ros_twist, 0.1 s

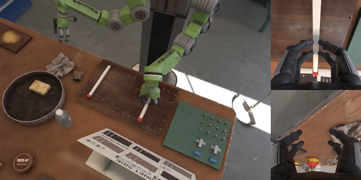R 216 -595 95, 24 -24 -94, 68 73 -1, 72, tips 18 -44 146, 18 44 146, -18 44 146, -18 -44 146. L 486 61 93, 0 1 -100, 13 99 1, 9, tips 18 12 146, 18 -13 146, -18 -13 145, -18 13 145. Base. Camera 983 112 1064, -48 -12 -87, -30 95 3

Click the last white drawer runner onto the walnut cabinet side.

right_twist: {linear: {x: 0.000, y: 0.000, z: 0.000}, angular: {x: 0.00, y: 0.00, z: 0.00}}
right_gripper: {position: 0.073}
right_thumb: {thumb_x: 0.000, thumb_y: 0.000, thumb_z: 0.000}
right_index: {index_x: 0.000, index_y: 0.000, index_z: 0.000}
right_middle: {middle_x: 0.000, middle_y: 0.000, middle_z: 0.000}
right_ring: {ring_x: 0.000, ring_y: 0.000, ring_z: 0.000}
left_twist: {linear: {x: -0.052, y: -0.228, z: 0.003}, angular: {x: 0.00, y: 0.00, z: 0.00}}
left_gripper: {position: 0.000}
left_thumb: {thumb_x: 0.000, thumb_y: 0.000, thumb_z: 0.000}
left_index: {index_x: 0.000, index_y: 0.000, index_z: 0.000}
left_middle: {middle_x: 0.000, middle_y: 0.000, middle_z: 0.000}
left_ring: {ring_x: 0.000, ring_y: 0.000, ring_z: 0.000}
cmd_vel: {linear: {x: 0.000, y: 0.000}, angular: {z: 0.00}}
